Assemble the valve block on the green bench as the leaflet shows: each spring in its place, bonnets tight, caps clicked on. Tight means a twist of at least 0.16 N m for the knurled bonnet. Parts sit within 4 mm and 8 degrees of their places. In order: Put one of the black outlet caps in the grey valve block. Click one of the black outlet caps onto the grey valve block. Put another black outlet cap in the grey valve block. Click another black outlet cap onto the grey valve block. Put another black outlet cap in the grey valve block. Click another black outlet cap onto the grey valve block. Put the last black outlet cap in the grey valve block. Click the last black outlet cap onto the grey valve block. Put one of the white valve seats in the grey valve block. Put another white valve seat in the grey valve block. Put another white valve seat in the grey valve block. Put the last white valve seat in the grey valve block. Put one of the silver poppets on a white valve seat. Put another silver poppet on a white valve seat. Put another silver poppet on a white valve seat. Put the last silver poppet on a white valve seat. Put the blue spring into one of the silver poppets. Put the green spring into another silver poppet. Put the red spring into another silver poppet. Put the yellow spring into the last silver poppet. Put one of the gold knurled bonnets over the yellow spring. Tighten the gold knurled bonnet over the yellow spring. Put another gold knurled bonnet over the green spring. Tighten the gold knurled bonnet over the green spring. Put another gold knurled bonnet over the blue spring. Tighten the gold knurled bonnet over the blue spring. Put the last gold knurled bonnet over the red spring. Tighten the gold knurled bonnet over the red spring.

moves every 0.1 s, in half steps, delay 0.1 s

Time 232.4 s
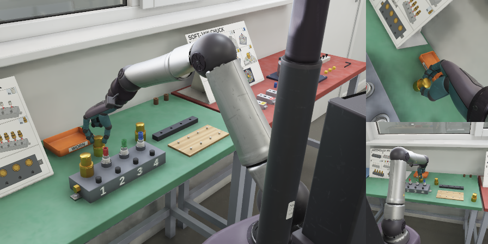C526 R438647513500600500403500523022t515527624i524564625m506564625r490540564l479539558e519560449

R502482500m500494498r500500497
R502464500500498500500r500500497l500500498
R504444498500492500500t500511497r500500497l500500498
R512420492500470500500t500512497i499494498m500493497r500500497l500500498
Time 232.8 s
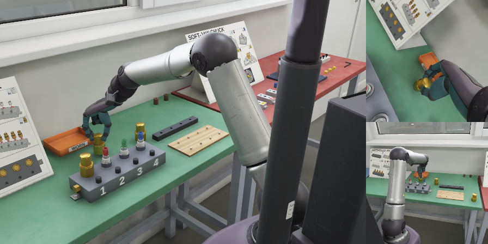C526 R438644513500600500402500522022t515528624i523564626m506564626r490540561l479540555e520559449

R520404484500444500500t501514497i499493498m500492497l500501498
R532400474500416500500t501515496i499492498m500491497r500501498l500501498
R544406464500400500500t501517495r500501498l500501498e522508536
R558422454500392502500m500491496l500501498e516510536
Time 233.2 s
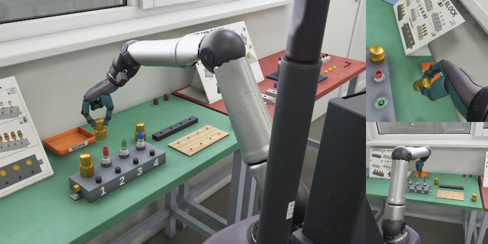C526 R442629510501600500401501488021t515528624i523564625m506564626r490541558l478541553e524558451

R568438444498392502500i499492497r500501499
R576456438498398500500
R578472436498408500500
R568492444498432500500r499502499
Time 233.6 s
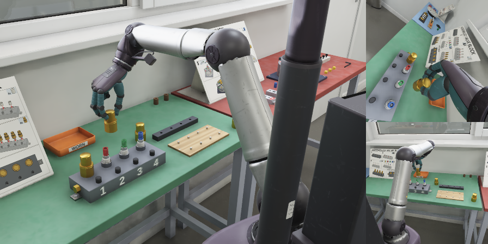C526 R453619501500600501426501433021t515528624i524564625m506564625r490541557l478542551e527559455

R554506456498458500500
R532514472498480498500
R516512486
hold
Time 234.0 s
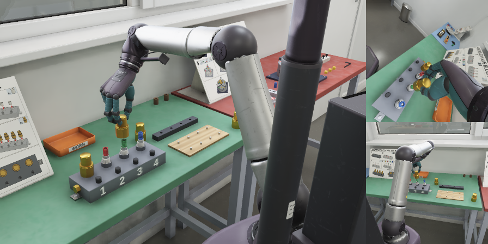C526 R461620494500600500445500417021t515528624i524564625m506564625r490543556l478542551e531557454

R504502498
hold
hold
R502498500
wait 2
R504514498500500502500
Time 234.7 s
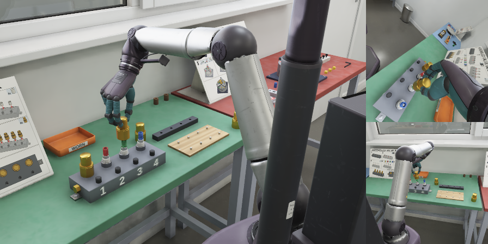C526 R461621494500600500445500416021t515528624i524564625m506564625r490543556l478542551e530557454

R504532498
R504548498502500502500
R504550500
R502544500
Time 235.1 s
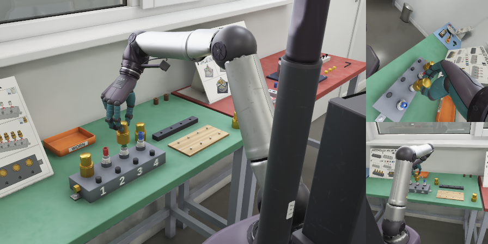C526 R461626494500600500445500416021t515528624i524564625m506564625r490543556l478542551e530557454

R502534500
R502522498500502500500
R502514498500508502500
R504506500500524502500
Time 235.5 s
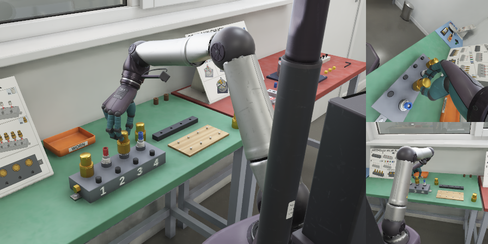C526 R461633494500600501445500417021t515528624i524564625m506564625r490543556l478542551e530558455

R504504500500544500500
R504502500500572500500
R502502498500596500500e534460428
R502500498500610500500
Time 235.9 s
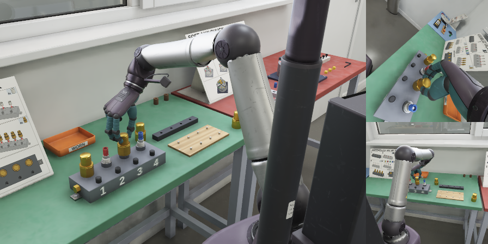C526 R461634494500600501428500431021t515528624i524564625m506564625r490543556l478542551e533555452

R502500500502614500500
R502502500502602502500
R504504500502584502500
R504504500502568502500
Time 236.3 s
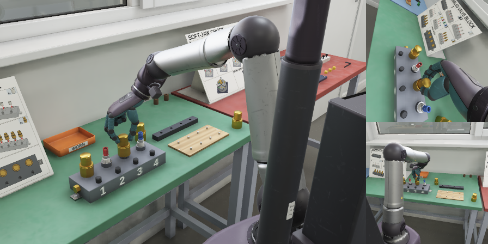C526 R461635494501600501401501488021t515528624i524564625m506564625r490543556l478542551e539548438

R502504500502560500500
R502502498500562500500
R504500500500570500500
R504500500500576500500
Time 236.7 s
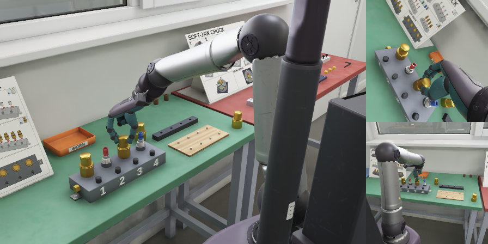C526 R461636494501600501404500527021t515528624i524564625m506564625r490543556l478542551e542546430

R504500500502578500500
R502500500502578500500
R502500500500578500500t500515496m500491497e462504450
R502500500500584500500
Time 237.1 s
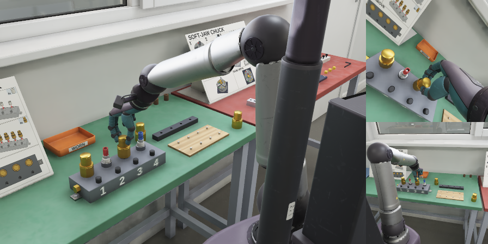C526 R461636494501600501425500566021t515528624i524564625m506564625r490543556l478542551e541545423

R502500500500590500500
R504500500502600500500
R504498500502610498500
R504498500502620498500
